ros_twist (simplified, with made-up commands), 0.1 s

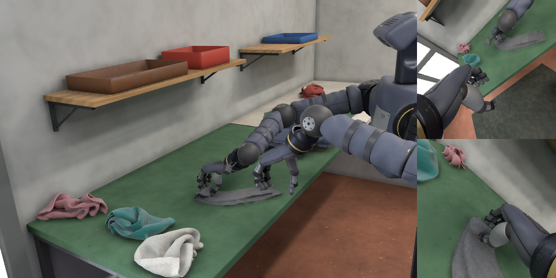R 679 -33 27, 26 -13 -96, 86 -42 29, 22, tips 15 27 125, 21 64 125, 4 65 125, -13 64 122, -28 66 109. L 459 289 193, 0 0 -100, -82 58 0, 52, tips 15 -13 124, 21 -80 125, 4 -80 125, -13 -81 122, -27 -83 109. Base. Camera 548 1229 647, 9 -94 -32, -100 -7 -5

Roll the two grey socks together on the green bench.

right_twist: {linear: {x: -0.018, y: 0.011, z: 0.002}, angular: {x: 0.07, y: 0.21, z: 0.00}}
right_gripper: {position: 0.037}
right_thumb: {thumb_x: 0.002, thumb_y: -0.040, thumb_z: -0.011}
right_index: {index_x: 0.000, index_y: 0.034, index_z: -0.002}
right_middle: {middle_x: 0.000, middle_y: 0.046, middle_z: 0.003}
right_ring: {ring_x: 0.000, ring_y: 0.039, ring_z: 0.004}
right_little: {little_x: 0.000, little_y: 0.036, little_z: 0.001}
left_twist: {linear: {x: 0.000, y: 0.000, z: 0.000}, angular: {x: 0.00, y: 0.00, z: 0.00}}
left_gripper: {position: 0.052}
left_thumb: {thumb_x: 0.000, thumb_y: 0.000, thumb_z: 0.000}
left_index: {index_x: 0.000, index_y: 0.000, index_z: 0.000}
left_middle: {middle_x: 0.000, middle_y: 0.000, middle_z: 0.000}
left_ring: {ring_x: 0.000, ring_y: 0.000, ring_z: 0.000}
left_little: {little_x: 0.000, little_y: 0.000, little_z: 0.000}
cmd_vel: {linear: {x: 0.000, y: 0.000}, angular: {z: 0.00}}
